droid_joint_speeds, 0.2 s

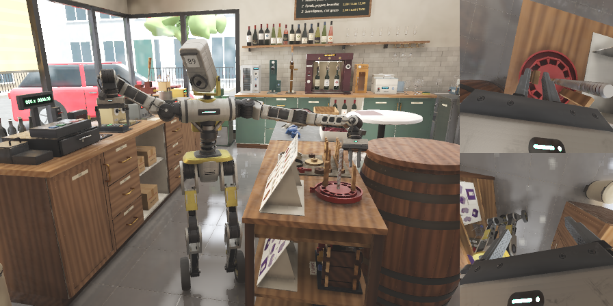R joints 19 122 -5 102 123 -98 8, 303 -453 376, 0 0 -100, 0 -100 0, 110. L joints 65 66 -47 36 -85 76 -60, 503 627 162, 48 -20 -86, -38 -93 0, 24. Torso joints 426. Base. Camera 1791 -193 645, -94 17 -28, 18 98 -2

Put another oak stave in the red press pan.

[0.00, 0.00, 0.00, 0.00, 0.00, 0.00, 0.00, 0.00, 0.14, 0.19, 0.01, 0.25, -0.04, 0.21, 0.17, 0.78, 0.000, 0.000, 0.000, 0.00]
